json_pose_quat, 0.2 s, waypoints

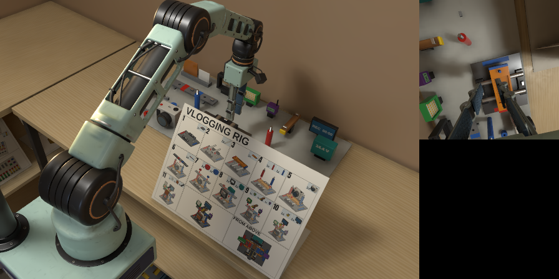R 649 72 121, -6 0 -100, -100 -4 6, 34. Base. Camera -199 -425 912, 60 41 -69, 61 -79 5
{"arm": {"position": [0.649, 0.072, 0.121], "rotation": [0.020, 0.721, -0.693, -0.023], "gripper": 0.034}, "base": [0.000, 0.000, 0.000]}

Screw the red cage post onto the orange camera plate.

{"arm": {"position": [0.657, 0.043, 0.127], "rotation": [0.020, 0.561, -0.828, -0.013]}}
